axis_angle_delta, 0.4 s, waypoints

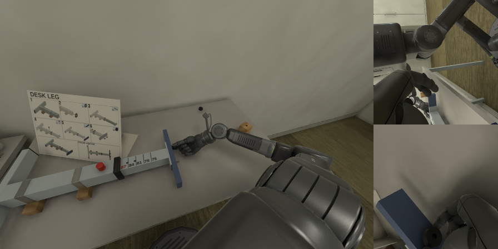R 405 -248 59, 34 94 0, 30 -11 -95, 17, tips 16 26 124, 15 71 125, 6 44 69, -10 42 62, -21 41 56. L 215 391 174, 49 -57 -66, 77 64 1, 81, tips 15 2 124, 23 -94 125, 6 -95 125, -10 -41 66, -22 -40 59. Base. Head -37 42. Camera 78 -50 579, 56 -45 -70, -61 -79 3

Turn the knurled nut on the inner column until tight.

right rotation: 0.47 -0.21 0.86 0.9; gripper: 0.9; thumb: -1.9 0.6 0.0; index: 1.9 -0.6 0.0; middle: 0.0 0.0 0.0; little: 0.0 0.0 0.0
left position: 0.1 0.0 0.0; rotation: -0.29 0.95 -0.09 0.1; gripper: 8.2; thumb: 0.0 0.1 0.0; index: 0.0 -0.1 0.0; middle: 0.0 -0.1 0.0; ring: 0.0 0.0 0.0; little: 0.0 0.0 -0.1
base: 0.0 0.0 0.0
head: 0.8 0.1
